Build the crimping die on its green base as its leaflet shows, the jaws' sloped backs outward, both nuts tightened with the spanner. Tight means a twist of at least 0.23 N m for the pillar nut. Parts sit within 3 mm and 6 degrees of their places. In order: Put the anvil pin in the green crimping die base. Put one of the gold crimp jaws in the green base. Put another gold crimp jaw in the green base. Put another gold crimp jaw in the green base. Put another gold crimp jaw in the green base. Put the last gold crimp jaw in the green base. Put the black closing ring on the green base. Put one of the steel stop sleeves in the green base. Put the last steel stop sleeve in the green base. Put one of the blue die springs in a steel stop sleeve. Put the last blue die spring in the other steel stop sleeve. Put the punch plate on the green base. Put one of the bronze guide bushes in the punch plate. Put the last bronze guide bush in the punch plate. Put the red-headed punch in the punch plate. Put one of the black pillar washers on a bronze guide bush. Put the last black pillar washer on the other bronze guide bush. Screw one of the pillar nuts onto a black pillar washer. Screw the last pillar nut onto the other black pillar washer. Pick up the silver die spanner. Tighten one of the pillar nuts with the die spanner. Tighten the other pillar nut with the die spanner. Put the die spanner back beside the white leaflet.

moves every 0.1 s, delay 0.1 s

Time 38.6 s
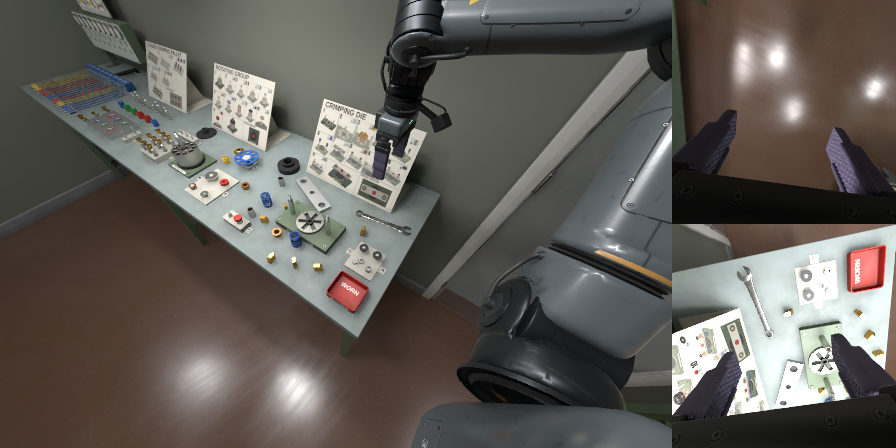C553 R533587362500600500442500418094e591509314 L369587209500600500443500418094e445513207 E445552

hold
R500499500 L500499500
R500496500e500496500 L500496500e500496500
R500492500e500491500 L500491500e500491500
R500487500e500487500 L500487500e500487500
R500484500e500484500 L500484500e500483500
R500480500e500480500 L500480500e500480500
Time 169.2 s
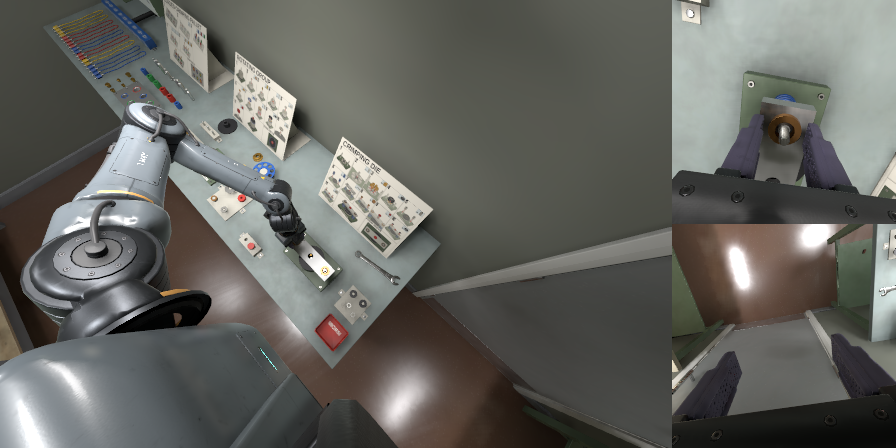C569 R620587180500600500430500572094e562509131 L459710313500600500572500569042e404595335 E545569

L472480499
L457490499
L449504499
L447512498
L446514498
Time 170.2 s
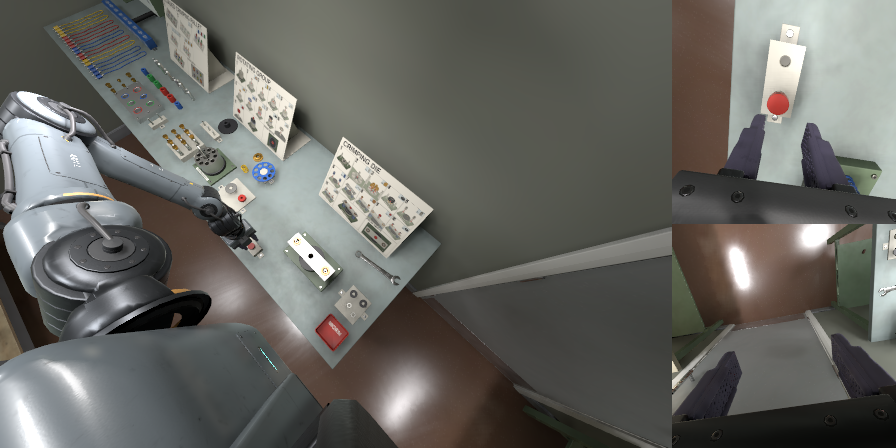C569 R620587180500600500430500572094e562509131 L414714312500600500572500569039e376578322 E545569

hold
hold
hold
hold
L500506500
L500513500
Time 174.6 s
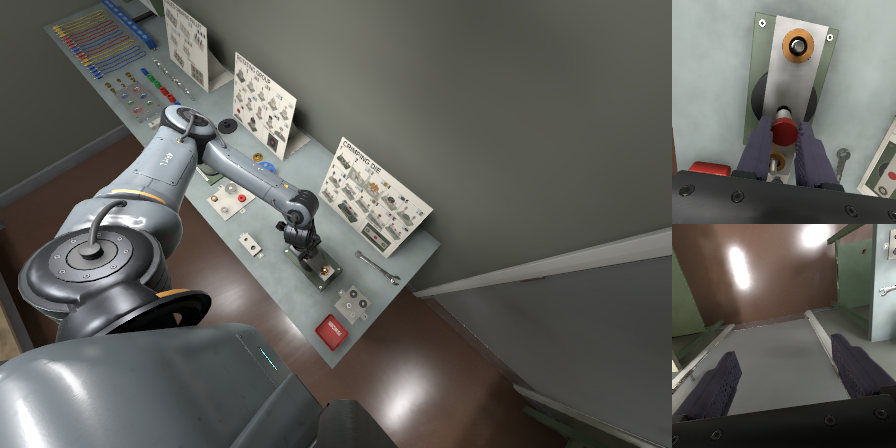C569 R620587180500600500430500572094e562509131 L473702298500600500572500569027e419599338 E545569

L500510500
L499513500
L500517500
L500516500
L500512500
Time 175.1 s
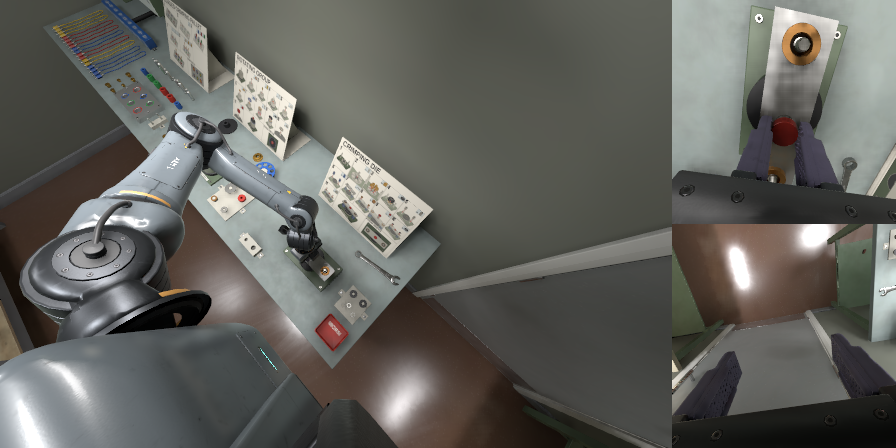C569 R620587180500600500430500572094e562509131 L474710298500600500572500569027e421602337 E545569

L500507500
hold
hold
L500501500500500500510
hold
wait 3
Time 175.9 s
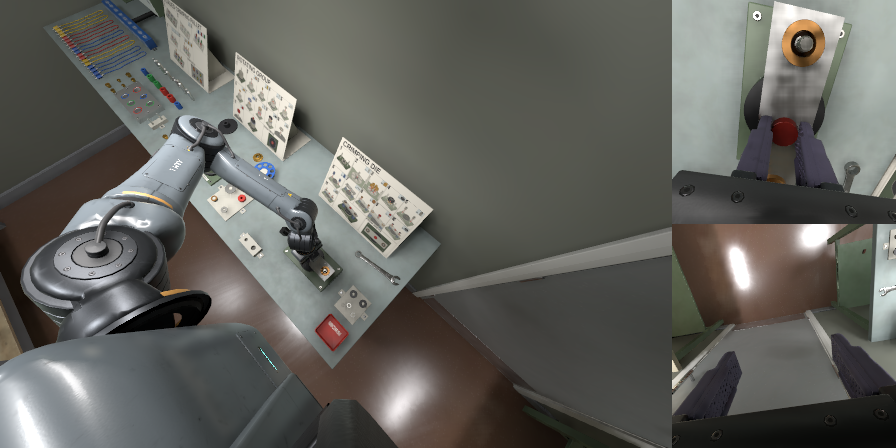C569 R620587180500600500430500572094e562509131 L474712298500600500572500569029e421604336 E545569

hold
L500495500
L501486499
L509481493
L523481482
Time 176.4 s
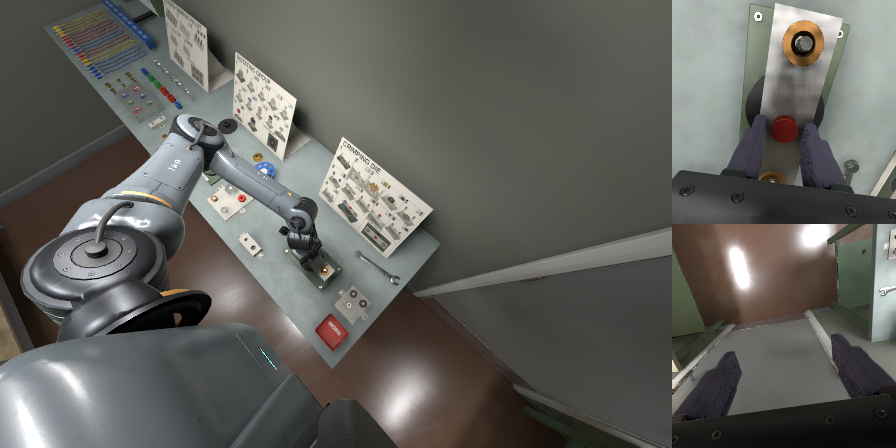C569 R620587180500600500430500572094e562509131 L474710298500600500572500569037e421603337 E545569

L534485472500500501503e547509500
L538491468e556512495
L538500468500500500504e554515489
L537508468
L536514469
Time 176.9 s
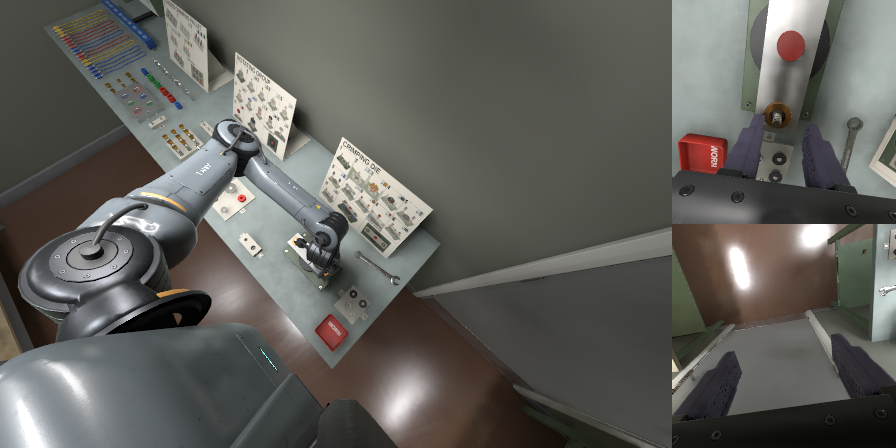C569 R620587180500600500430500572094e562509131 L491704284500600500572500570041e444608334 E545569

L536518469
L536519469
L536519470
L535519471
L533520471e534511468
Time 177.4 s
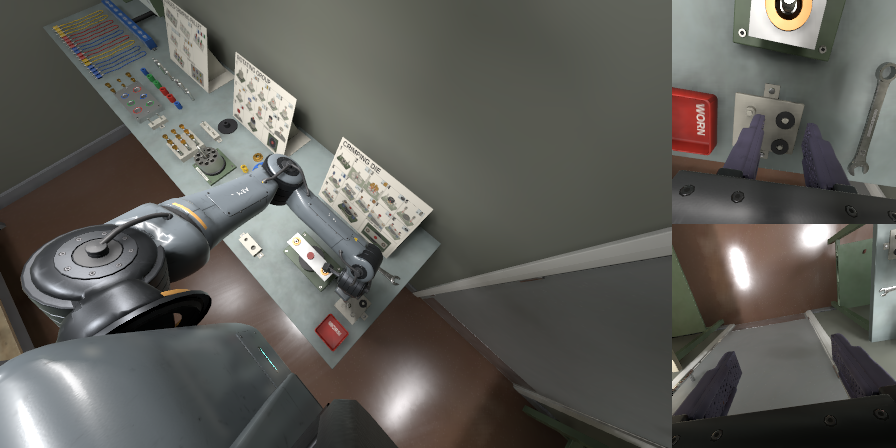C569 R620587180500600500430500572094e562509131 L510713266500600500572500569041e467618320 E545569

L528518476
L518515486
L507511494
L502505499
hold
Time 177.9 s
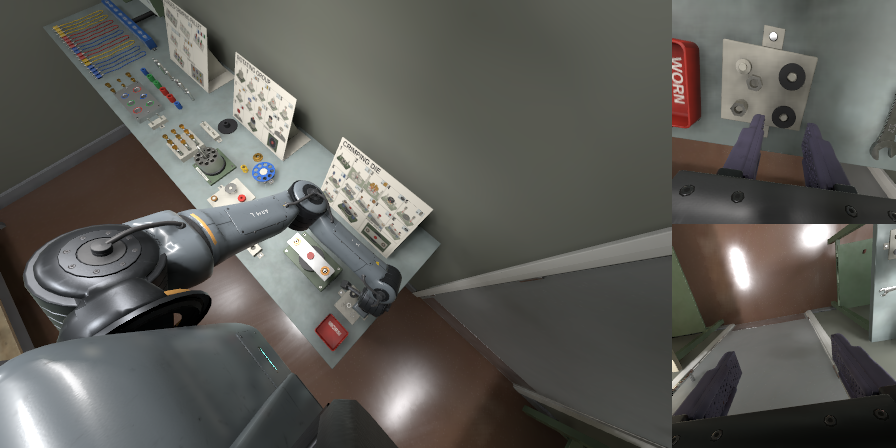C569 R620587180500600500430500572094e562509131 L522722256500600500572500569041e478623307 E545569

hold
L500500500
L500505500
L500514500
L499519500
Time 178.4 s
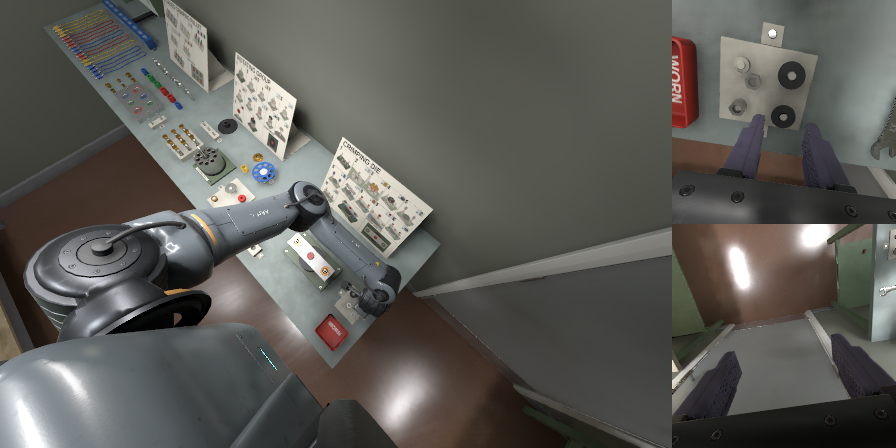C569 R620587180500600500430500572094e562509131 L523723256500600500572500570041e478624307 E545569

L499518499
L500513500
L500507500
hold
hold
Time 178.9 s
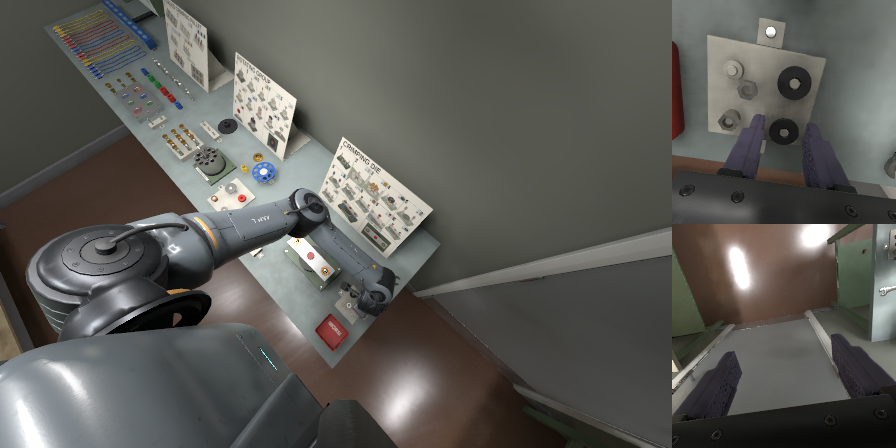C569 R620587180500600500430500572094e562509131 L523731256500600500572500570041e477627304 E545569

L500500500500500500484
hold
hold
hold
hold
hold
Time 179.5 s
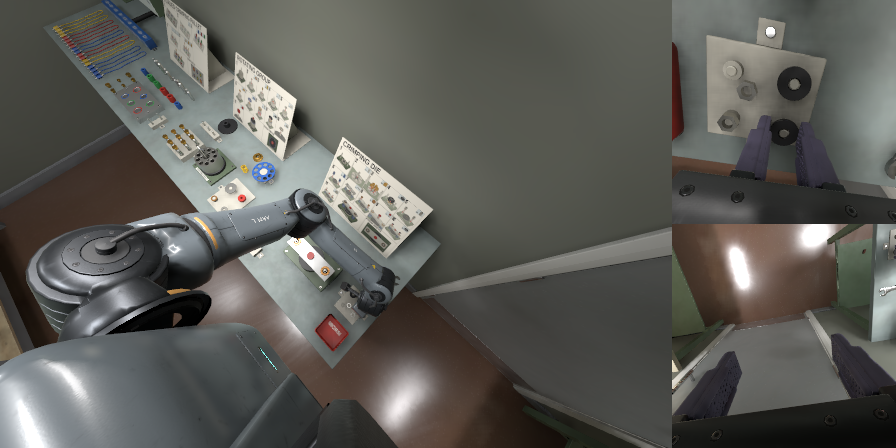C569 R620587180500600500430500572094e562509131 L523732256500600500572500570028e477627304 E545569

L500499500
L500492500
L497485502
L489478510
L478474517
L472472522e479484531
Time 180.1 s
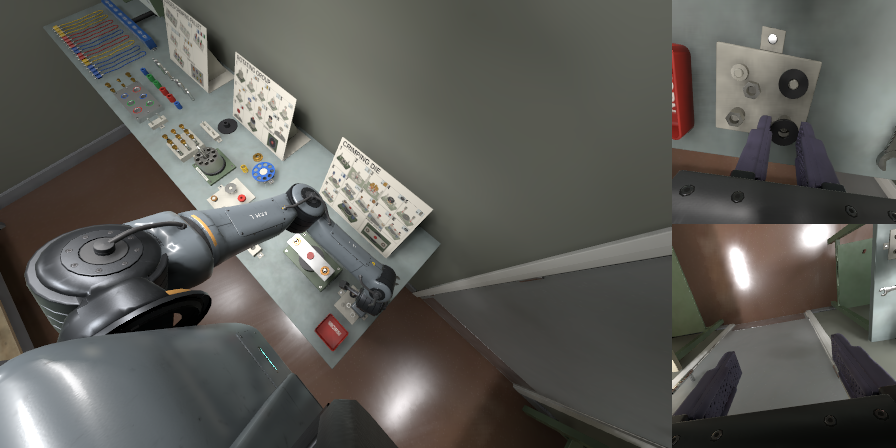C569 R620587180500600500430500572094e562509131 L520725257500600500572500569028e475625308 E545569

L469472524
L469472525
L468472525
L468472525e471478526
L468472525e475469527
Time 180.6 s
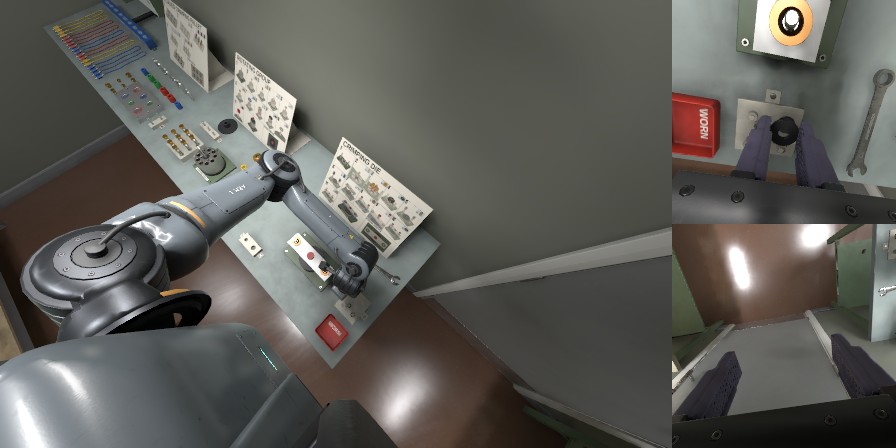C569 R620587180500600500430500572094e562509131 L504709270501600500572500570028e461615325 E545569

L469473524e474469524
L471476522e470476518
L478488516
L487500510
L494503504
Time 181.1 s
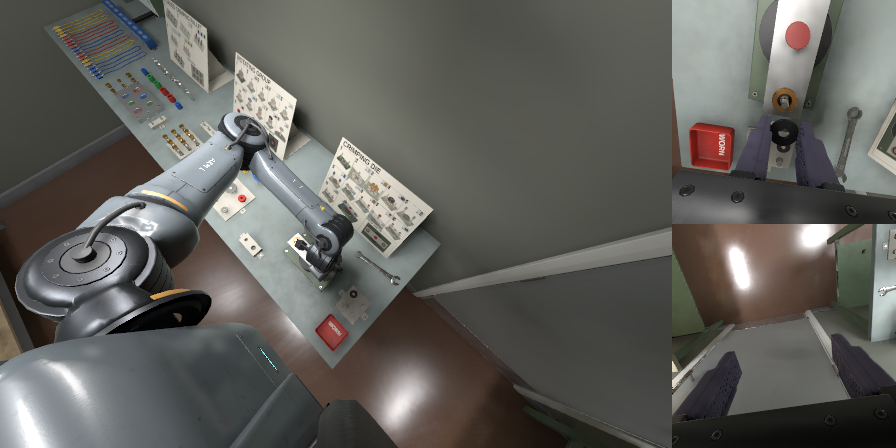C569 R620587180500600500430500572094e562509131 L489697283500600500572500570028e445602337 E545569

hold
hold
hold
L500501500
hold
L500505500
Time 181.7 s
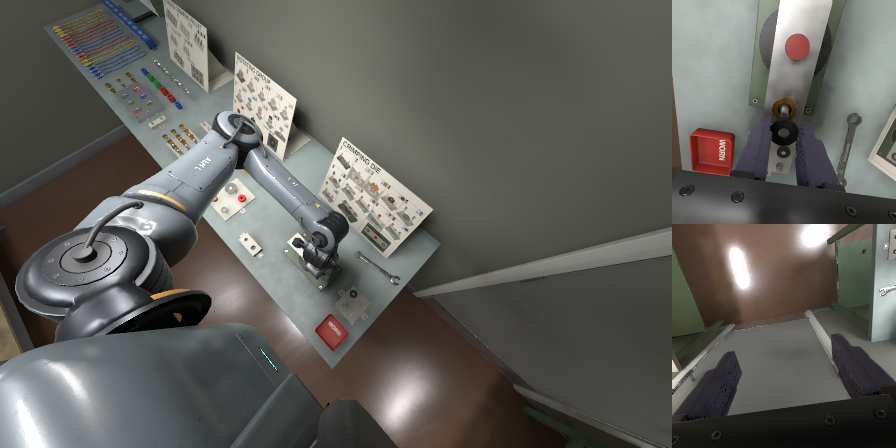C569 R620587180500600500430500572094e562509131 L487698284500600500572500569028e443602337 E545569

L500510501
L500513500
L500513500
L500513500
L500511501
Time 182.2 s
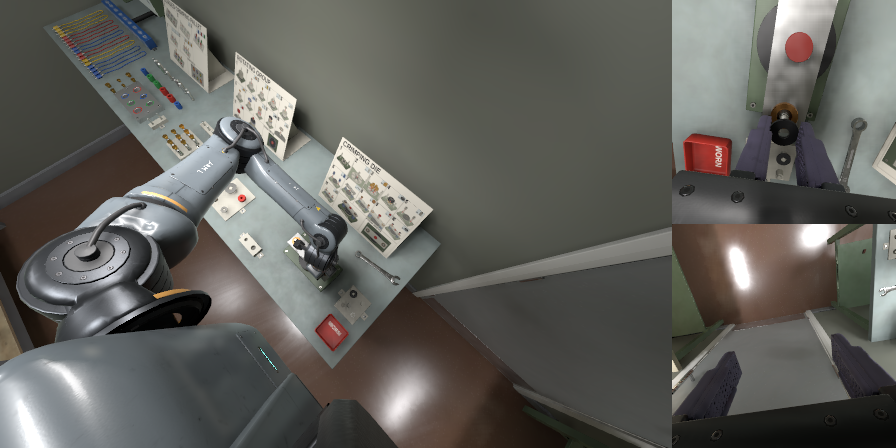C569 R620587180500600500430500572094e562509131 L487704284500600500572500569028e443605336 E545569

L500509501
L500508500
L500508499
L500508500
L500508500
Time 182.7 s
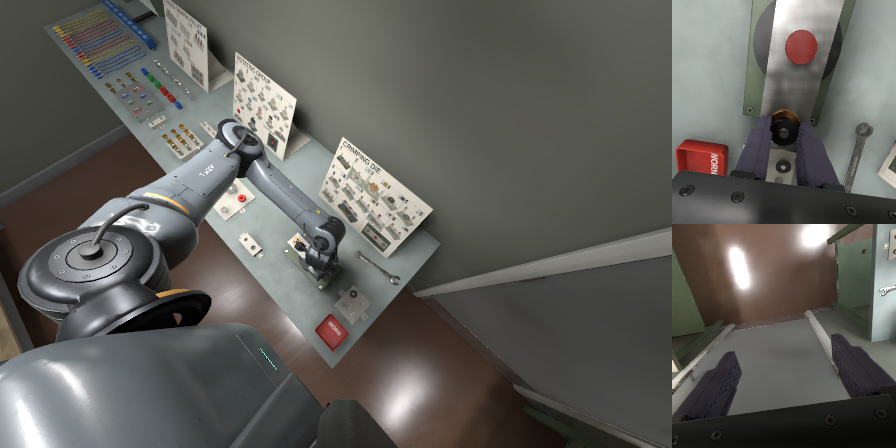C569 R620587180500600500430500572094e562509131 L487709284500600500572500569028e442607335 E545569

L500508500
L500505500
hold
hold
L500500500500500500510
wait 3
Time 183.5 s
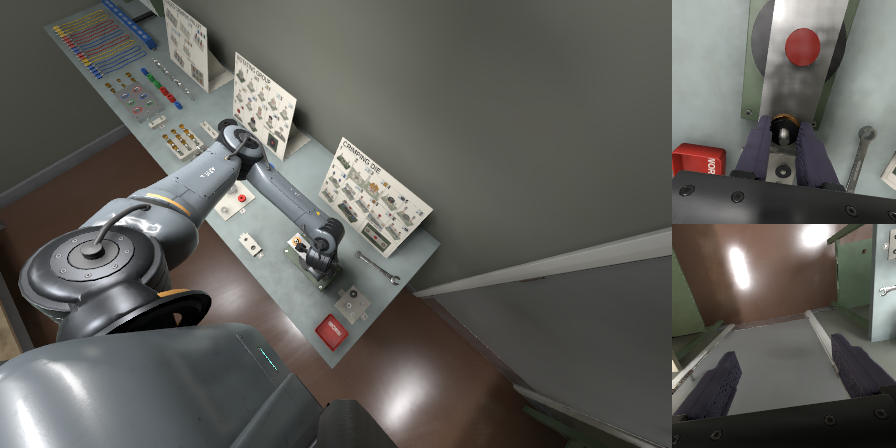C569 R620587180500600500430500572094e562509131 L487711284500600500572500570028e442609334 E545569

hold
hold
L501496500
L504487498
L513487491e519497499
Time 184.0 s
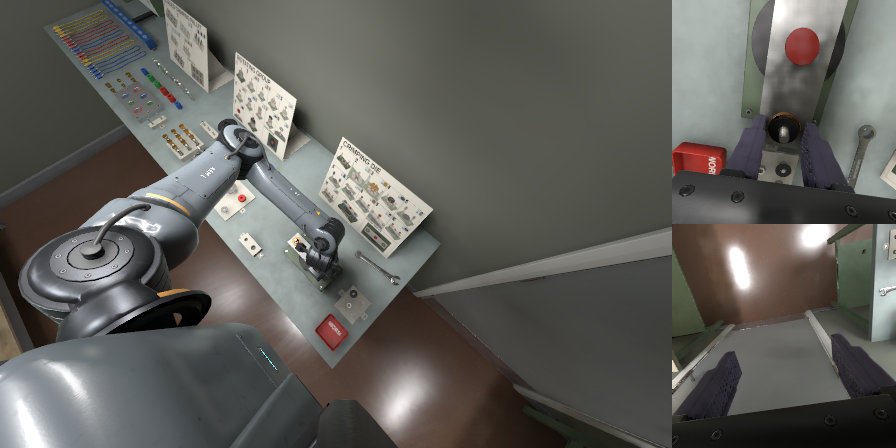C569 R620587180500600500430500572094e562509131 L487710284500600500572500570038e442609334 E545569

L527498481500500500503e536506490
L536510474e543514482
L537518473
L536522475500500500504
L535523475
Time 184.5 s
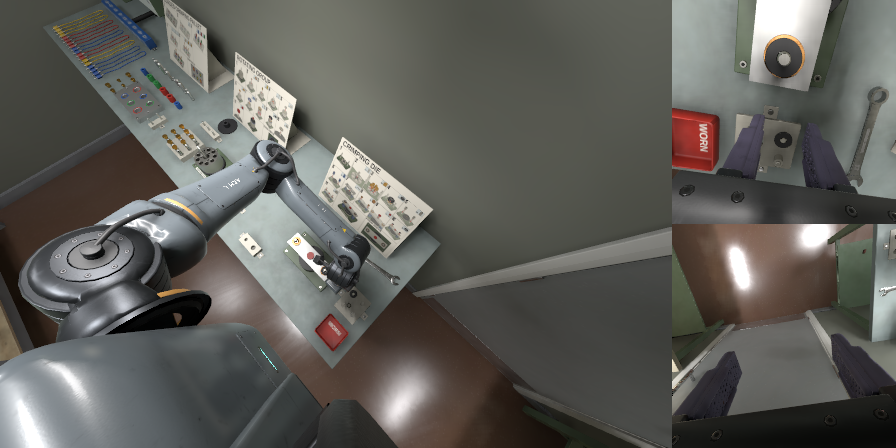C569 R620587180500600500430500572094e562509131 L503713273500600500572500569042e459613328 E545569

L528521480
L517518488
L507512495
L502505498
hold
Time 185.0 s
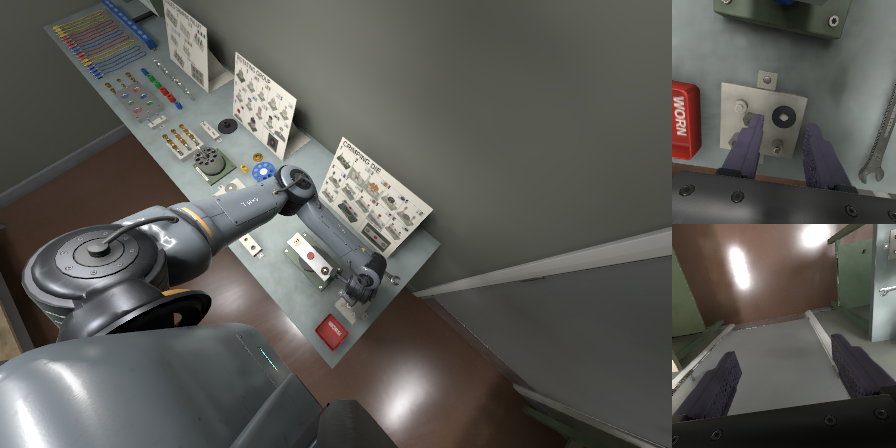C569 R620587180500600500430500572094e562509131 L514722265500600500572500569042e471620316 E545569

hold
L500509500
L500519500
L499520500
L500516500
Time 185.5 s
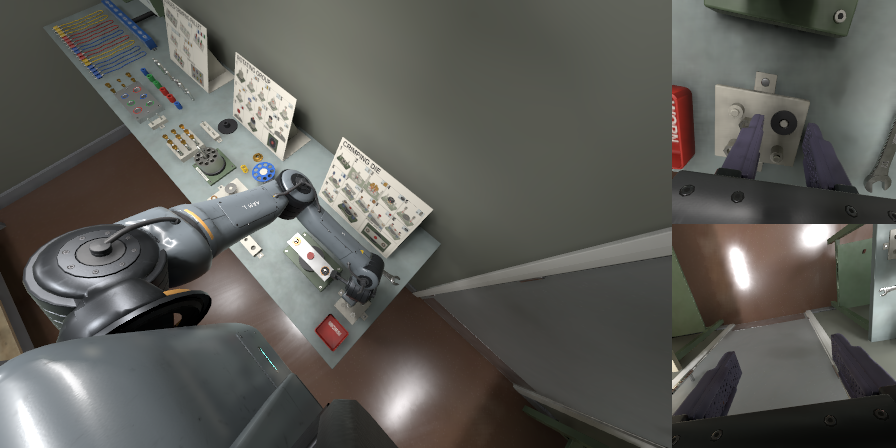C569 R620587180500600500430500572094e562509131 L514728265500600500572500569042e470622315 E545569

L501510501e503502497
L500504500
hold
hold
L500500500501500500483
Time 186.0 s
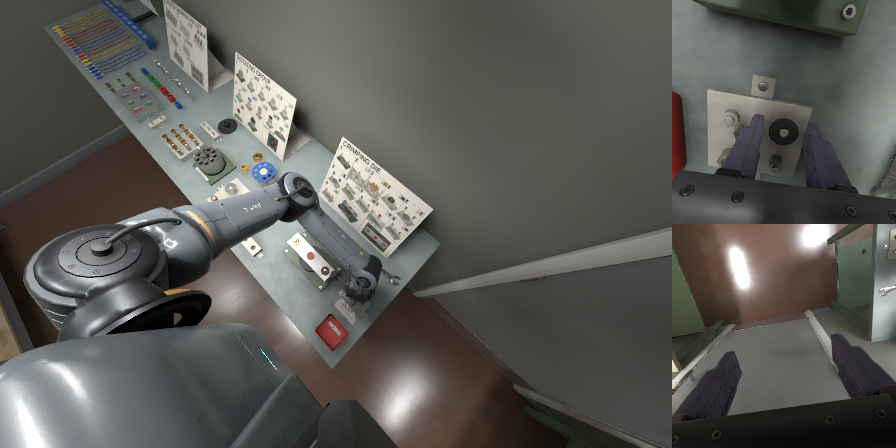C569 R620587180500600500430500572094e562509131 L514731265500600500572500569042e471623313 E545569

hold
hold
hold
L500499500
L499492500
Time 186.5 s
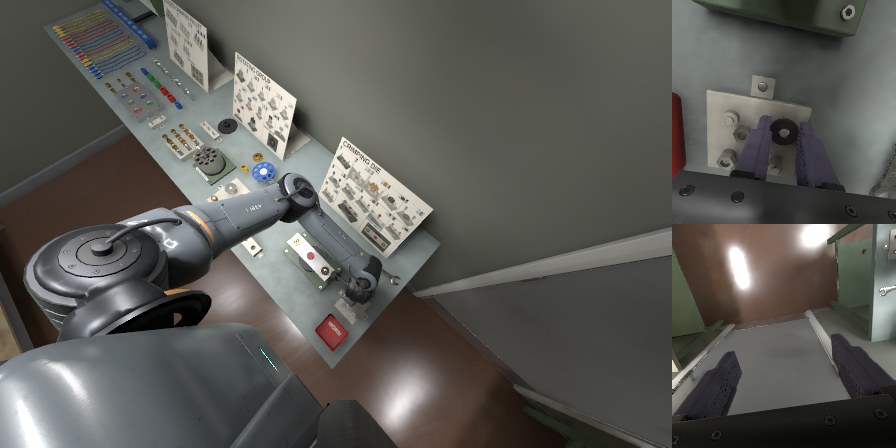C569 R620587180500600500430500572094e562509131 L514731265500600501572500569028e471623313 E545569

L497483503
L489475511
L479469518
L473467523
L471466525e471475530
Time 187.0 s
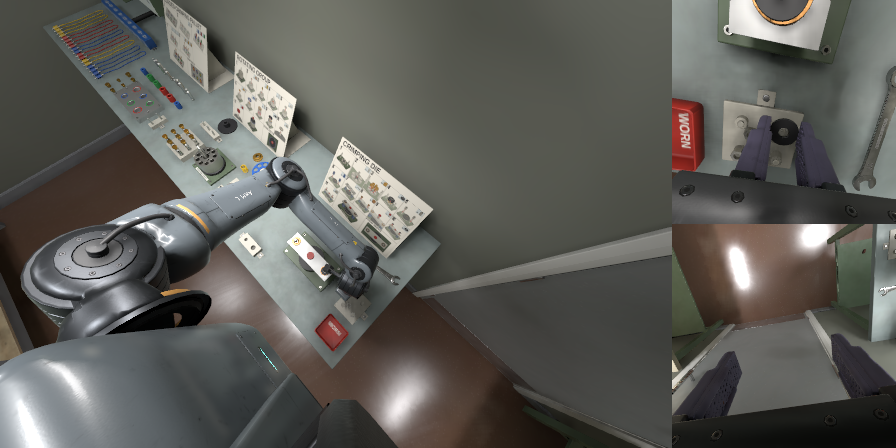C569 R620587180500600500430500572094e562509131 L508719270500600501572499569028e466618320 E545569

L470467526
L469469527
L466475529
L463481531
L461487533
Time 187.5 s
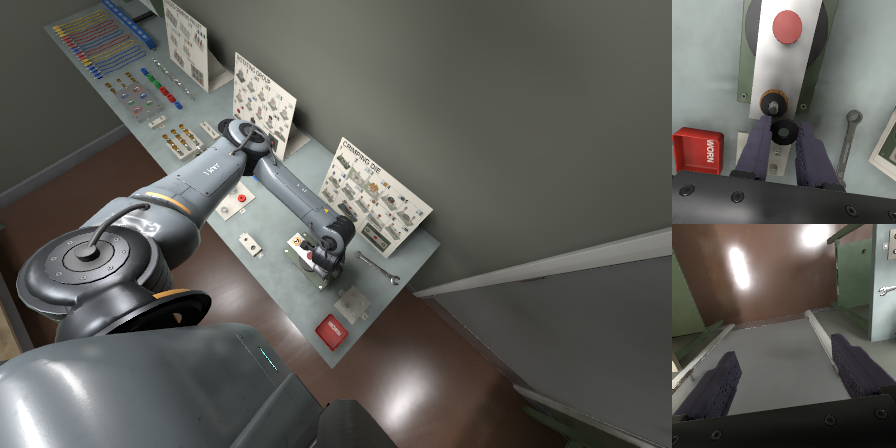C569 R620587180500600500430500572094e562509131 L490703286500600501572499569028e447606335 E545569

L461490533e445477510
L461491533e445476505
L462490533e443475501
L462491532e446477495
L464494530e452480491
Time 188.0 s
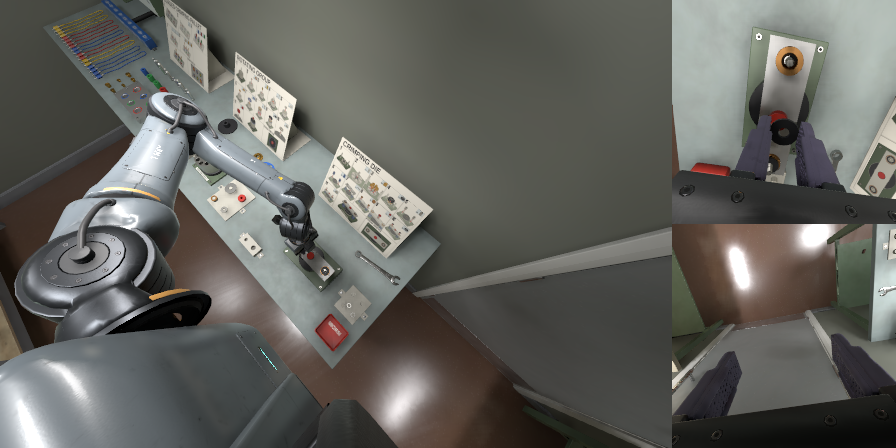C569 R620587180500600500430500572094e562509131 L469696304500600500572500569028e417593339 E545569

L474501522
L485507513
L495506505
hold
L500500501
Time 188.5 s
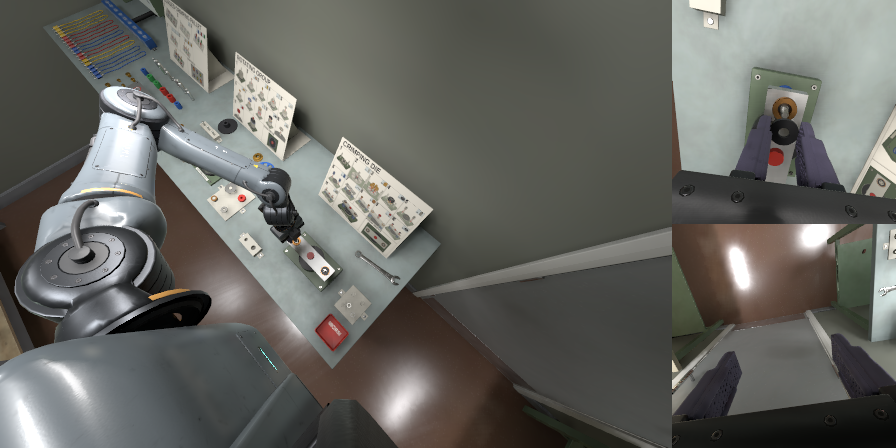C569 R620587180500600500430500572094e562509131 L460697313500600500572500569028e401587336 E545569

hold
L500501500
L500505500
L500510500
L500513500
L500513500
L500512500
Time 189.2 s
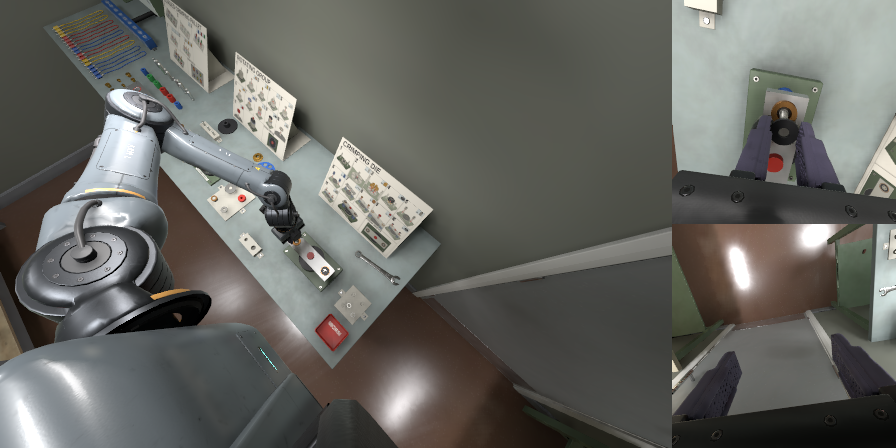C569 R620587180500600500430500572094e562509131 L459701313500600501572500569028e403589336 E545569

L500512500
L500510500
L500507500
L500507500
L500509499
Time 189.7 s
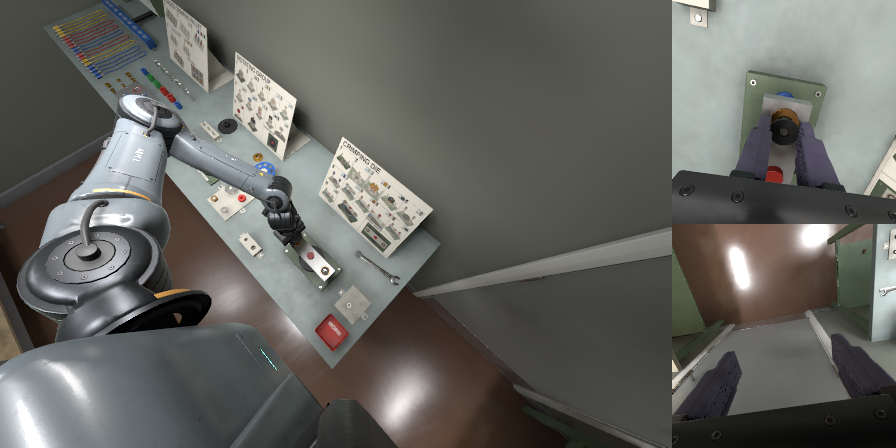C569 R620587180500600500430500572094e562509131 L459707313500600501572500569028e404592336 E545569

L500509499
L500508500
hold
L500501500
hold
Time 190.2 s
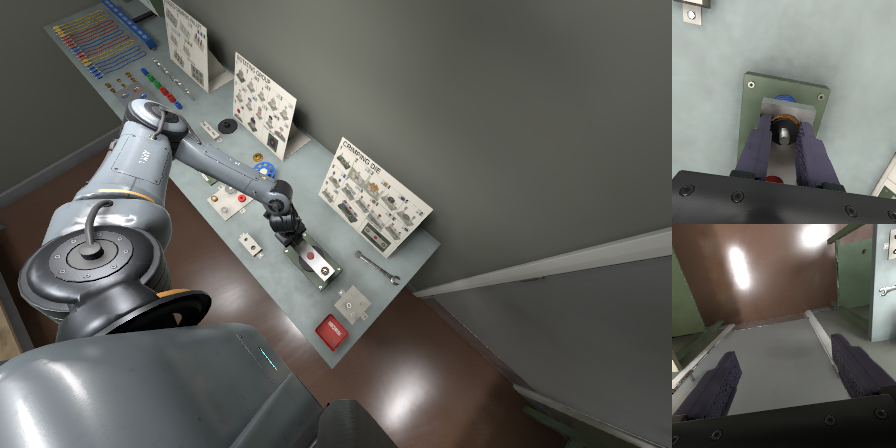C569 R620587180500600500430500572094e562509131 L459711313500600500572500569028e406594336 E545569

hold
L500500500500500500510
hold
hold
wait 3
L500498500
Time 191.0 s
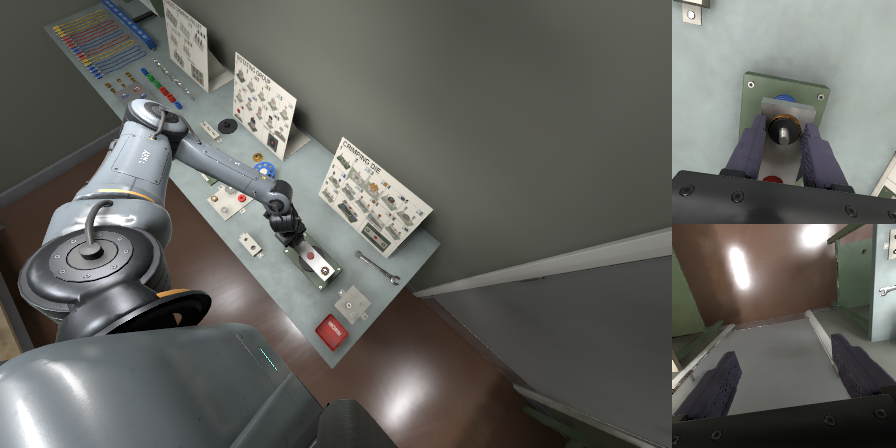C569 R620587180500600500430500572094e562509131 L460711313500600501572500569038e406594336 E545569

L500491500
L503483497500499500500
L512479486500496500500
L521481475500494500496e522502507
L528490466500493500500e538510508
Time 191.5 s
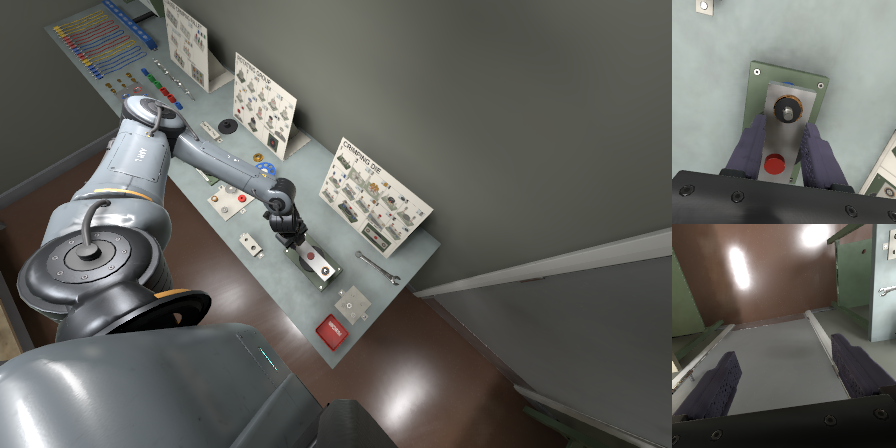C569 R620587180500600500430500572094e562509131 L463704308500600500569499572038e406592337 E545569

L531498462500492500494
L532501460499491500500
L532501461499491500493
L532501462500491500500
L533502461500491500500
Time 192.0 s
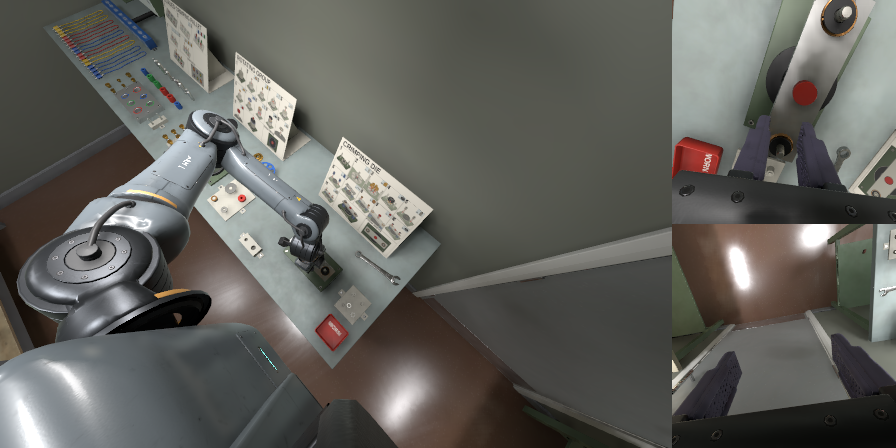C569 R620587180500600500430500572094e562509131 L479703288500600500557500582030e430602338 E545569

L532506461500491500500e554521483
L531510462500492500500
L530515463500492500500
L529519464500492500500
L529521464500492500500
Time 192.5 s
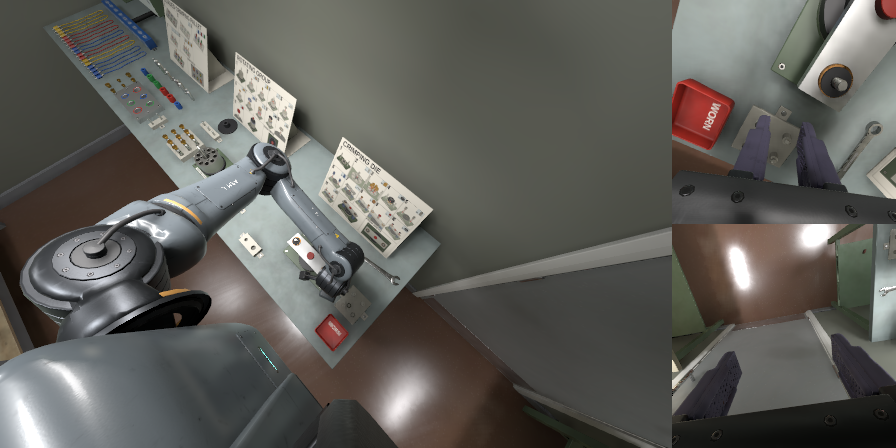C569 R620587180500600500430500572094e562509131 L496708266500600500543500590030e457615327 E545569

L529521465500492500500
L528521466500492500500e529517467
L525520469500493500500e525514469
L518518478500495499500e516511477
L509515488
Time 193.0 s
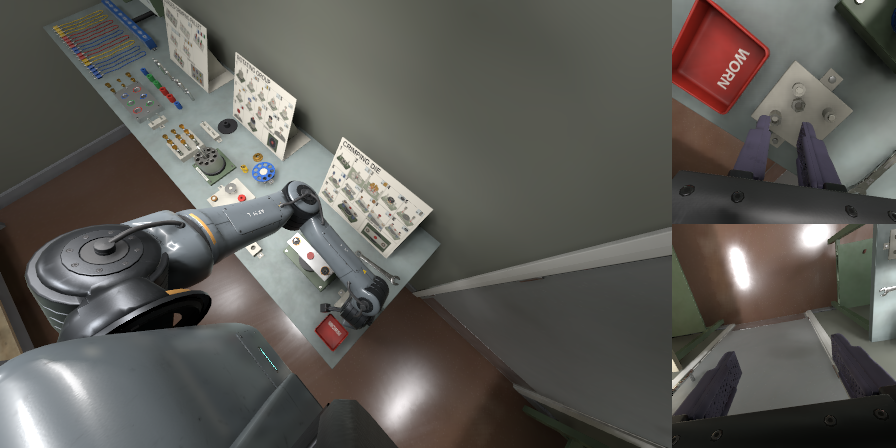C569 R620587180500600500430500572094e562509131 L511720248499600500529500596030e474626309 E545569

L503508496500499500500
hold
hold
hold
L500506500
